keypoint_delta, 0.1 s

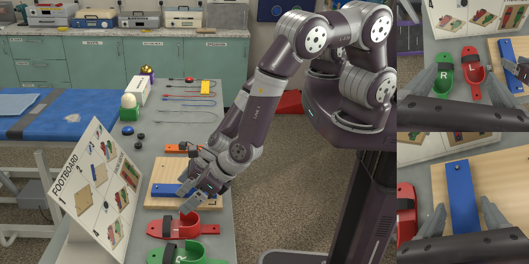R -57 721 900, -58 81 2, 3 0 100, 67. L -17 576 675, -58 80 18, 31 1 95, 94. Base. Camera 1571, 0 49 87, 100 0 0

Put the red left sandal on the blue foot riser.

R509463502499500497503500509 L491517541494510480525509473 B500500500
